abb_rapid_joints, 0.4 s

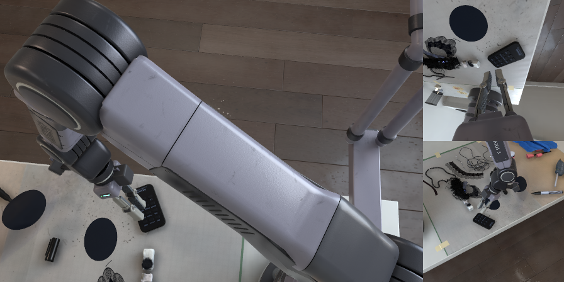R joints 23 57 108 5 42 -34, 313 -120 69, -37 23 -90, 5 -96 -27, 9. Camera 172 46 813, 4 -37 -93, -99 -11 0
MoveAbsJ [23.1,56.8,107.6,5.5,41.6,-34.2], vmax, fine, tool0;
g_MoveTo 9.4;

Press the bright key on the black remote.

MoveAbsJ [23.5,47.1,104.4,4.3,54.3,-32.9], vmax, fine, tool0;
g_MoveTo 66.5;
